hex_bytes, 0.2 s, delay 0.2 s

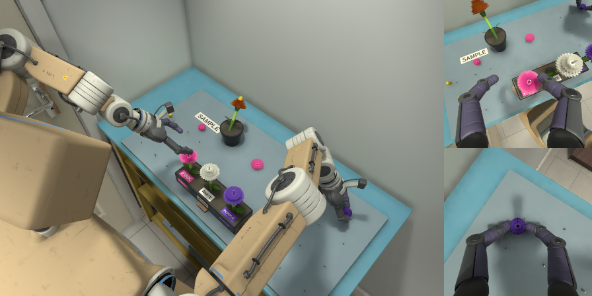R 335 881 464, 48 87 -14, -27 0 -96, 26, tips 0 -22 146, 0 21 146. L -140 723 618, 58 78 24, 39 0 -92, 70, tips 0 43 146, 0 -43 147. Base. Camera 917, -3 78 63, 100 4 0

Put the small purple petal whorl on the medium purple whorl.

73286D6238B780D6CCE9B80080080080080080081761B8AC9027D4692732800800800800800800800800800
